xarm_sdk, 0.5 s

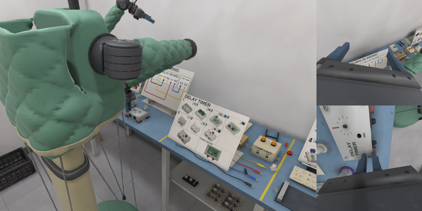R 472 252 54, 0 0 -100, -99 -10 0, 16. L 728 245 656, 74 -45 -51, -56 -82 -9, 110. Base. Camera -373 -815 840, 65 59 -49, 67 -74 -1
right.set_servo_cartesian([471.9, 252.0, 54.0, 179.9, -0.1, -84.0])
right.set_gripper_position(123)
left.set_servo_cartesian([728.1, 245.0, 655.8, -169.8, -59.1, -43.3])
left.set_gripper_position(850)
base.move(0.0, 0.0, 0.0)

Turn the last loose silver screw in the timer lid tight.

right.set_servo_cartesian([470.9, 252.2, 53.5, 179.9, -0.1, -84.3])
right.set_gripper_position(0)
left.set_servo_cartesian([727.9, 244.6, 656.1, -169.6, -59.1, -43.4])
base.move(-0.2, 0.0, 0.0)
